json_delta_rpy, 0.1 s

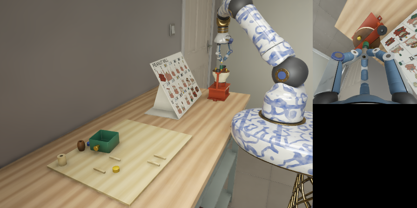R 412 -453 242, -1 -12 -99, 97 23 -4, 15, tips 0 -17 146, 12 6 145, -14 7 146. Base. Camera 76 927 475, 46 -81 -35, -87 -49 -2

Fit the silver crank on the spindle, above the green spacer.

{"arm": {"rotation": {"roll": -0.1, "pitch": 0.1, "yaw": 1.6}, "grip": 0.00, "index": {"index_x": 0.1, "index_y": 0.0, "index_z": 1.0}}}
